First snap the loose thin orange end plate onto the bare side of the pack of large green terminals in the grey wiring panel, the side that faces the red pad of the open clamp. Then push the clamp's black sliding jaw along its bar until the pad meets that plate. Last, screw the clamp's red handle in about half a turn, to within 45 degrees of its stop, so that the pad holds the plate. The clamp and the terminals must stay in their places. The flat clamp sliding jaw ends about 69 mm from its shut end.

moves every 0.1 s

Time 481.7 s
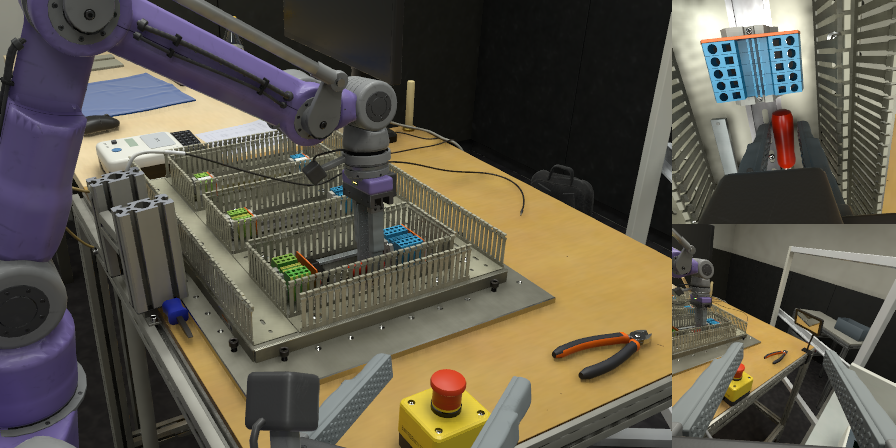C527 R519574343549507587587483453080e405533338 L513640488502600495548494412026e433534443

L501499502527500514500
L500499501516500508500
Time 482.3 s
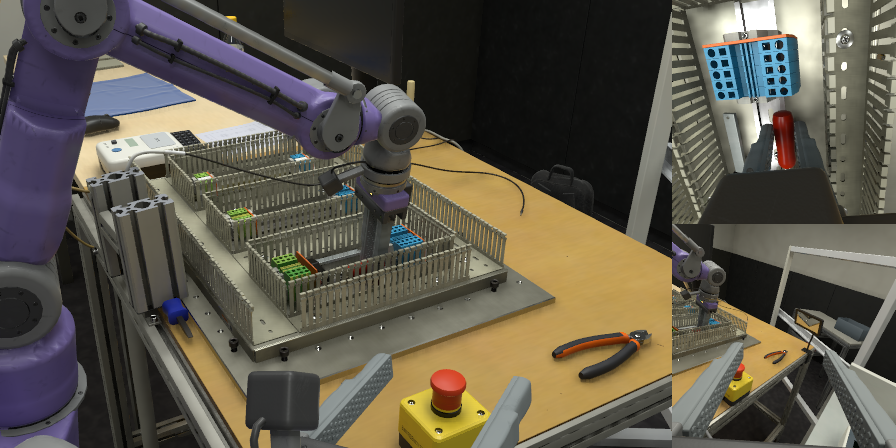C527 R519574343549507587587483453080e405533338 L513639488492599515547517414020e434534440

L500501500499501499500
L500501500492501496494
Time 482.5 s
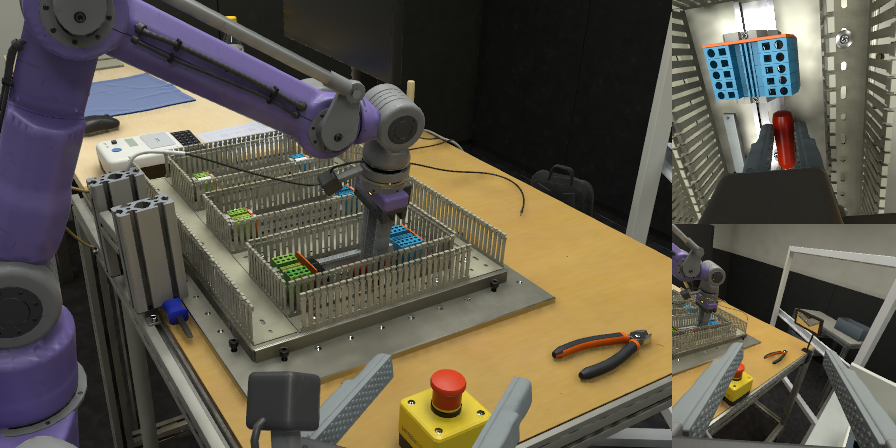C527 R519574343549507587587483453080e405533338 L513639488493599513547515413020e434534440

L500501499483500492500
L499502499477500488500
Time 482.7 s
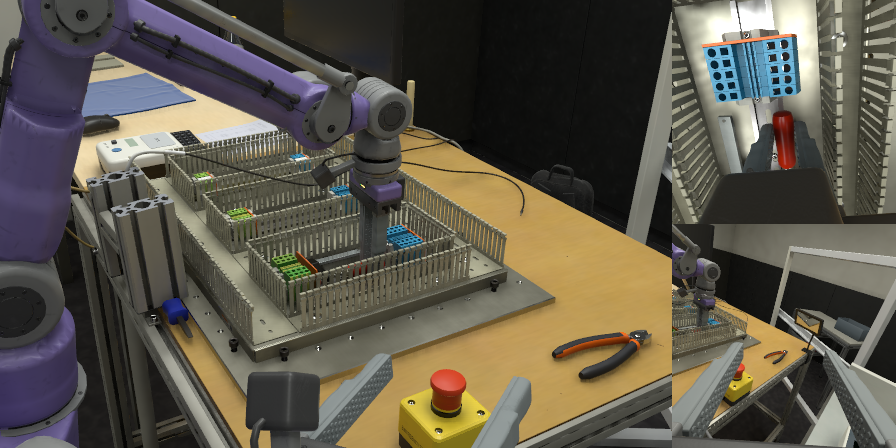C527 R519574343548507587587483453080e405533338 L513639488499600503548503412020e433534441

L500501499474500486500
L500501499473500486500
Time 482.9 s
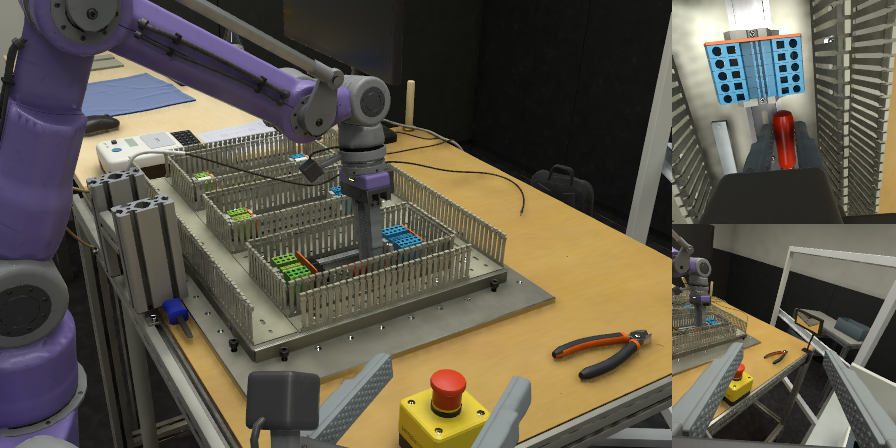C527 R519574343548507587587483453080e405533338 L513639488512597479546475415020e433534444

L500501499474500487500
L500501499478501489500
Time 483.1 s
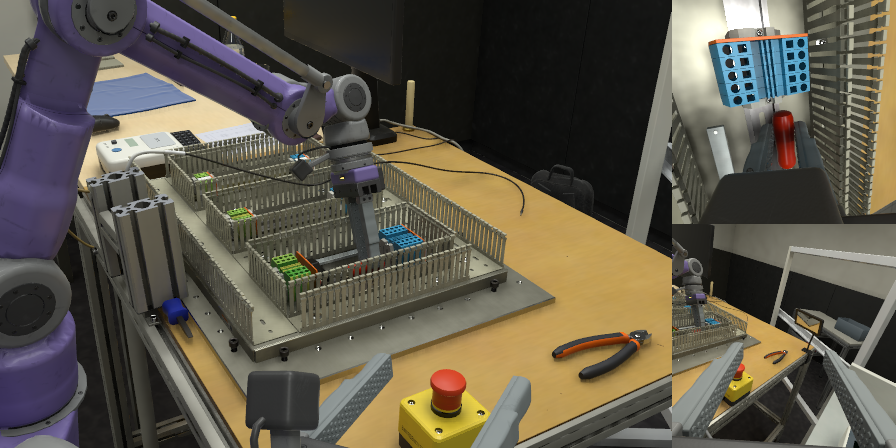C527 R519574343548507587587483453080e405533338 L513639488521590461543456422020e435536448

L500501499484501491500
L500501499491501495500
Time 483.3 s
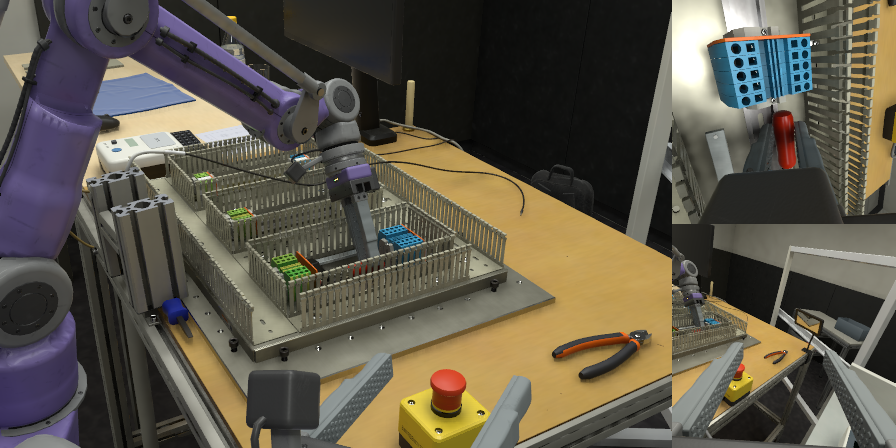C527 R519574343548507587587483453080e405533338 L513639488526584452540445426020e437537453

L500501499497500499514
L500501499500500500506
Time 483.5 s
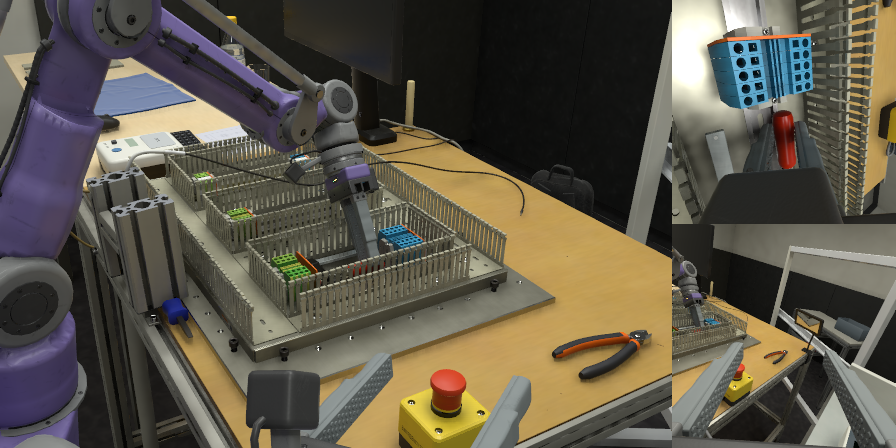C527 R519574343549507587587483453080e405533338 L513639488527583451540444427024e437538454

hold
L500501500
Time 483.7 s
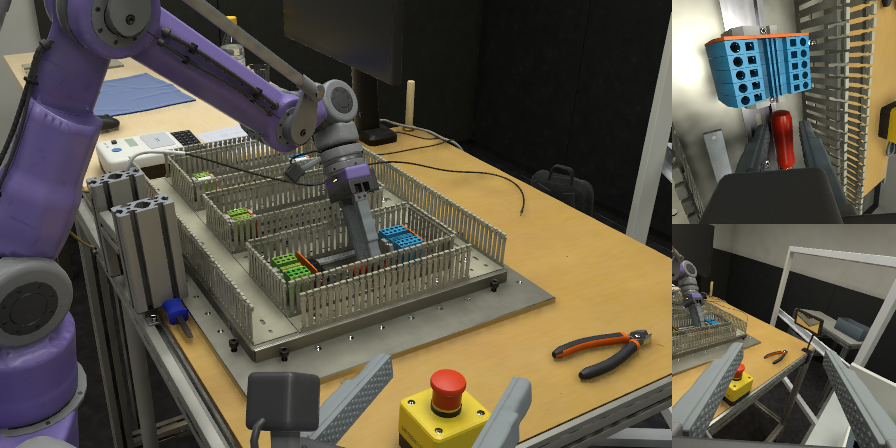C527 R519574343549507587587483453080e405533338 L513639488527583451540444427026e437538453

hold
hold
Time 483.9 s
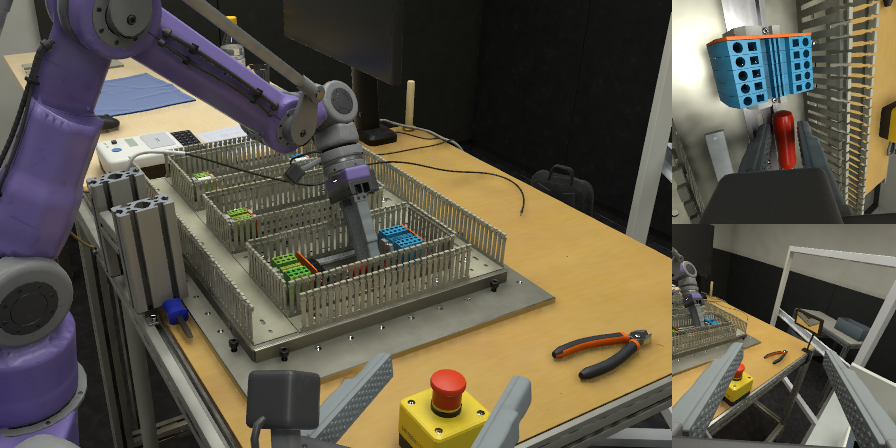C527 R519574343549507587587483453080e405533338 L513639488527583451540444427026e437538454

L500500500502500501500
L500500500511500506500
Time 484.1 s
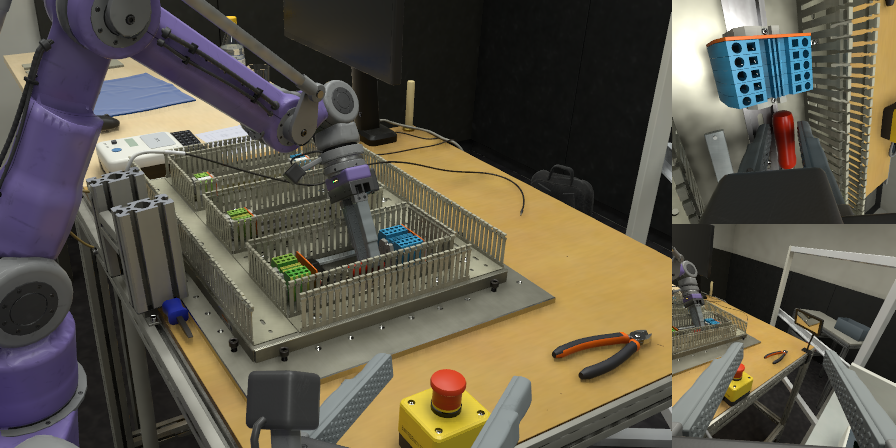C527 R519574343549507587587483453080e405533338 L513639488526584452540445426026e437538453

L500501500521500512500
L499501500529500516500
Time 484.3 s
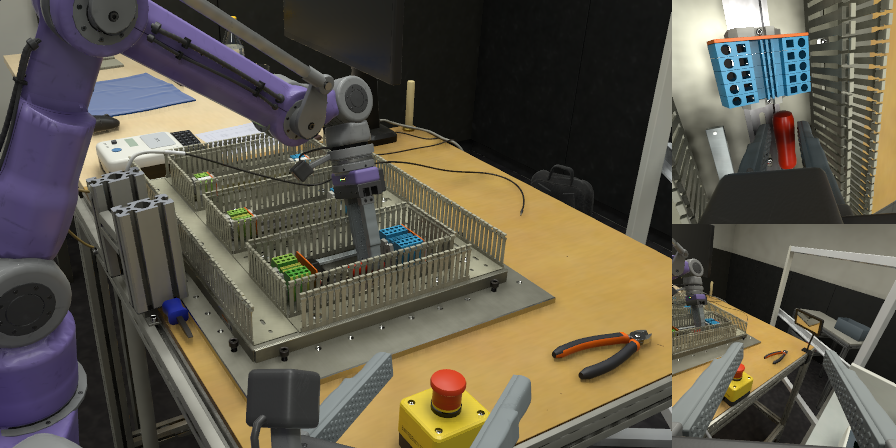C527 R519574343549507587587483453080e405533338 L513640488518592465544460419026e435536448

L499500501534500518500
L500499501532500517500
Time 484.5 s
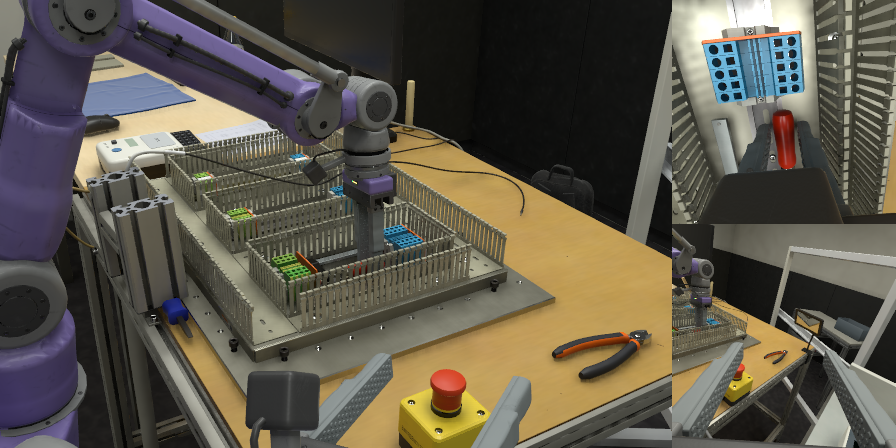C527 R519574343549507587587483453080e405533338 L513640488502600495548495412026e433534443

L501499501527500514500
L500500501516500508500
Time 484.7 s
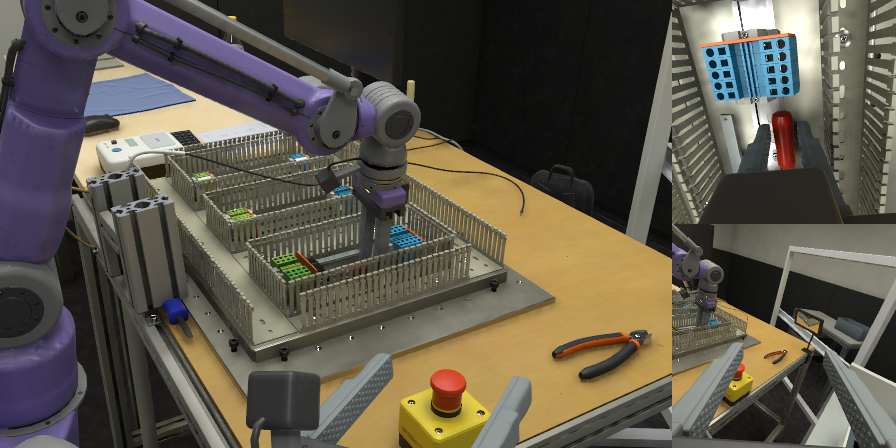C527 R519574343549507587587483453080e405533338 L513640488493599512547514413026e434534440

L500500501506500502489
hold
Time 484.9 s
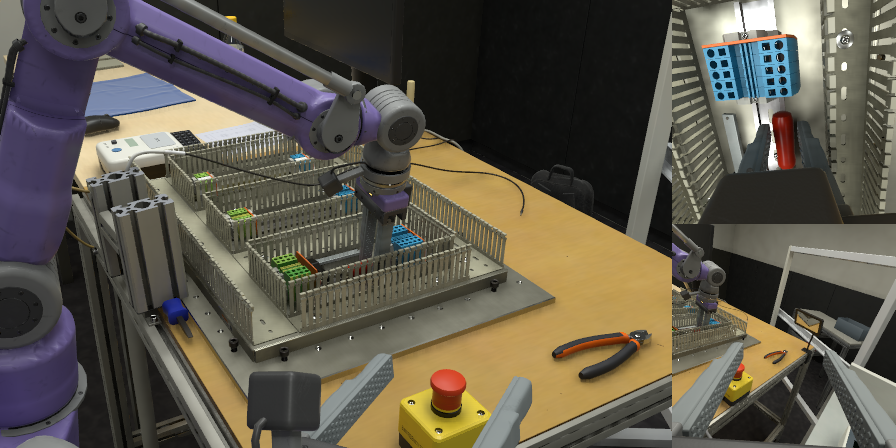C527 R519574343549507587587483453080e405533338 L513640488492599515547517413026e434534440

hold
L500500499
